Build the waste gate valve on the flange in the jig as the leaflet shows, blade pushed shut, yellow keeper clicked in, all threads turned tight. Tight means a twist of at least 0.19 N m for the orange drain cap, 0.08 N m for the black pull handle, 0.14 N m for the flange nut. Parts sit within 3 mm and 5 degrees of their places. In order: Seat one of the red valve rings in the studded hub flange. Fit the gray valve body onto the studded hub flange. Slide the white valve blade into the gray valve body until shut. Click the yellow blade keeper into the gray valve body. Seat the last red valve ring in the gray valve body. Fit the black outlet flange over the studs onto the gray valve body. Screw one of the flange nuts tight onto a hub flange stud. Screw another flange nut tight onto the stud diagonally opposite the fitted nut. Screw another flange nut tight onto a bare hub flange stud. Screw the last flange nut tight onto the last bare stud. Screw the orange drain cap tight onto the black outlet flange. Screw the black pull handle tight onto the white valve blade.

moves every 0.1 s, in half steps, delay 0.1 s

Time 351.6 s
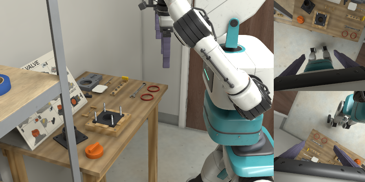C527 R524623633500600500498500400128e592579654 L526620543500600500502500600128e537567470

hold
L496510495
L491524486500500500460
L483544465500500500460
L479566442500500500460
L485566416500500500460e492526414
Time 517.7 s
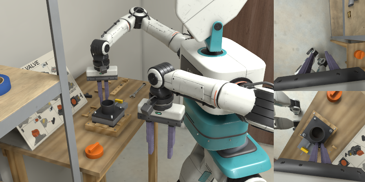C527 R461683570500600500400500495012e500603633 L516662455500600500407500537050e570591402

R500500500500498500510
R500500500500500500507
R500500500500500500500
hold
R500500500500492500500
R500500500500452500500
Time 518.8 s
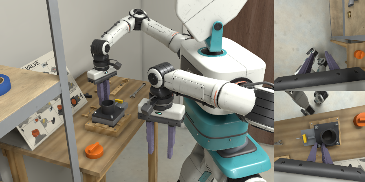C527 R461683570500600500452500412019e499605634 L516662455500600500407500537050e570591402

R500498500500386500500
R500500500500386500500e499506502
R500502500500386500500
R500500500500386500500
R500500500500386500500e499506502
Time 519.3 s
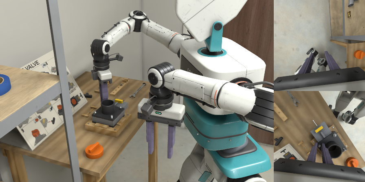C527 R462683570500600500555500417019e499608635 L516662455500600500407500537050e570591402

R500500500500386500500
R500500500502386501500
R500500500502386501500e498504499
R500500500500386500500
R500500500500386500500
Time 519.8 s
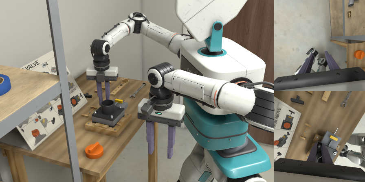C527 R461683570500600500599500511019e499610635 L516662455500600500407500537050e570591402

R500500500500386500500e500504503
R500500500500386500500
R500500500500386500500
R499500502500386500500e498504499
R500500500500386500500
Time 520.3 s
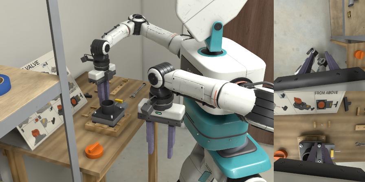C527 R461683570500600500536500593019e498611635 L516662455500600500407500537050e570591402

R501500498500386500500
R500502500500386500500e500504503
R499500502500394500500
R500500500500434500500
R500500500500478500481
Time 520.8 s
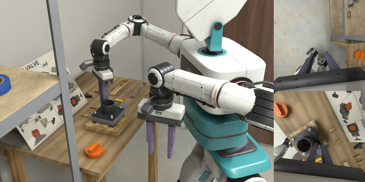C527 R461683570500600500446500584019e498613636 L516662455500600500407500537050e569591402

hold
hold
hold
hold
hold
R500500500500508500500
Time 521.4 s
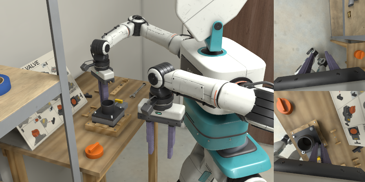C527 R461683570500600500446500584012e498613636 L516662455500600500407500537050e570591402

R500500500500548500500
R500500500500592500500e501492498
R500500500500610500500
R500500500500614500500
R502500501500614500500e501492498
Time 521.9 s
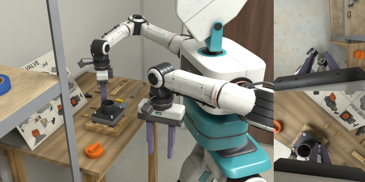C527 R461683570500600500511500599012e498612635 L516662455500600500407500537050e570591402

R500500503500614500500
R500500503500614500500
R500500503500614500500e501492498
R500500503500614500500
R500500503500614500500
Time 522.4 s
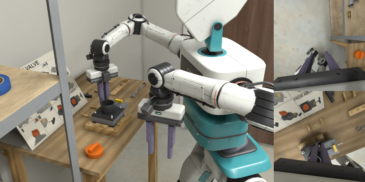C527 R461683570500600500593500536012e499610635 L516662455500600500407500537050e570591402

R500500503500614500500e503490500
R502500501501614498500
R502500501501614498500
R502500501500614500500e501490496
R502500501500614500500
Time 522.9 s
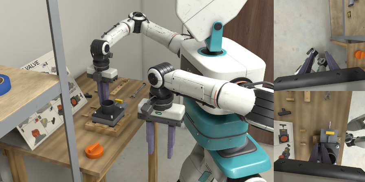C527 R461683570500600500575500434012e499608635 L516662455500600500407500537050e569591402

R502500501500614500500
R502500501500614500500e503490500
R502500501500614500500
R502500501500614500500
R502500501500614500500e502488497
